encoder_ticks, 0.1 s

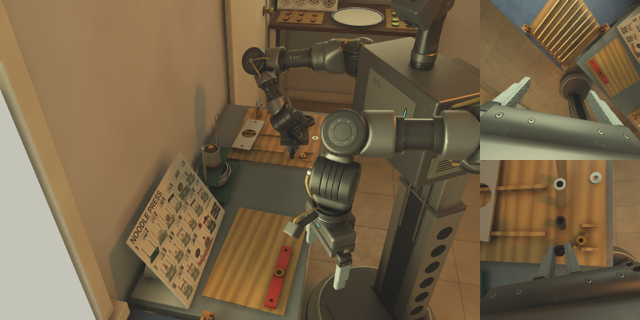R joints 75 49 -141 131 -75 -42 109, 199 -463 66, -14 -41 -90, -95 32 0, 18. L joints -39 142 44 95 -77 37 134, 517 391 471, 0 0 -100, 0 -100 0, 110. Torso joints 833. Base. Camera 831 888 1168, -22 -76 -61, -95 31 -4
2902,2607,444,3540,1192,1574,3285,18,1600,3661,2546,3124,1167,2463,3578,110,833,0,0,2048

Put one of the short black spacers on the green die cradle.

2958,2608,428,3596,1158,1601,3329,1,1600,3661,2546,3124,1167,2464,3578,110,833,0,0,2048
